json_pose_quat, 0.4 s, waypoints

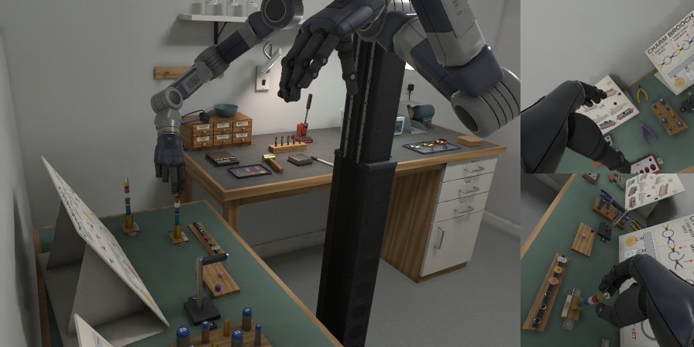R 440 -106 159, 0 -2 -100, 23 97 -2, 17, tips 15 31 124, 23 63 126, 6 63 125, -10 40 65, -21 39 59. L 383 420 514, 0 0 -100, -100 0 0, 96, tips 15 12 123, 21 -106 124, 4 -106 125, -13 -107 122, -28 -104 102. Base. Camera 753 922 617, -45 -82 -36, -88 47 5
{"right": {"position": [0.440, -0.106, 0.159], "rotation": [0.001, 0.117, 0.993, -0.008], "gripper": 0.017, "thumb": [0.015, 0.031, 0.124], "index": [0.023, 0.063, 0.126], "middle": [0.006, 0.063, 0.125], "ring": [-0.010, 0.040, 0.065], "little": [-0.021, 0.039, 0.059]}, "left": {"position": [0.383, 0.420, 0.514], "rotation": [0.001, 0.707, -0.707, 0.000], "gripper": 0.096, "thumb": [0.015, 0.012, 0.123], "index": [0.021, -0.106, 0.124], "middle": [0.004, -0.106, 0.125], "ring": [-0.013, -0.107, 0.122], "little": [-0.028, -0.104, 0.102]}, "base": [0.000, 0.000, 0.000]}

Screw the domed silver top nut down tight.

{"right": {"position": [0.442, -0.104, 0.161], "rotation": [0.000, -0.278, 0.961, -0.001]}, "left": {"position": [0.383, 0.421, 0.514]}}
